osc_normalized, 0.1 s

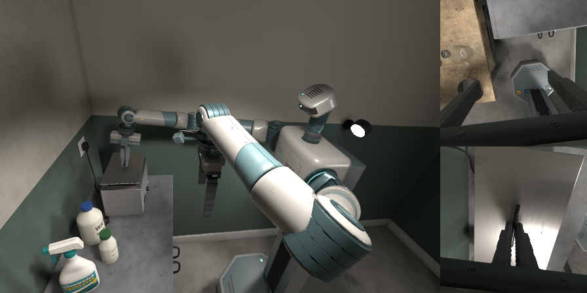R 828 -280 232, 12 9 -99, -99 0 -12, 7. L 499 180 438, 0 0 -100, 0 -100 0, 128. Camera 601 663 906, -22 -83 -50, -97 19 12

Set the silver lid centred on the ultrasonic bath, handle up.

[0.000, 0.001, -0.034, 0.000, 0.000, 0.000, 1.00, 0.000, 0.000, 0.000, 0.000, 0.000, 0.000, -1.00]
